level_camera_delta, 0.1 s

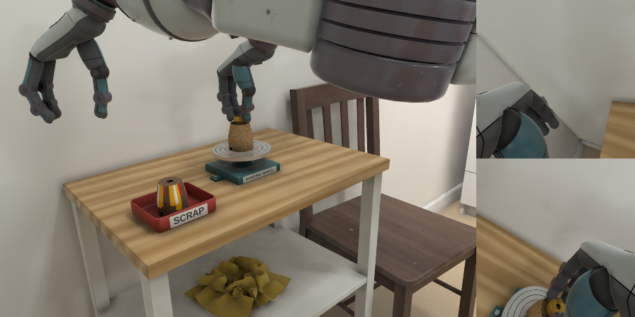R -11 205 881, -1 100 -1, -56 0 83, 16, tips 14 38 152, 32 73 154, 6 76 155. L -291 135 678, 0 100 0, 100 -1 -8, 66, tips 22 -15 153, 30 -101 154, 6 -101 155. Camera 347, -2 34 94, 100 5 0

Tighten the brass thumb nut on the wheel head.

R503497504500502500487t502504500i499498500m500499500 L501499500500500500499t500500500i500500500m500500500
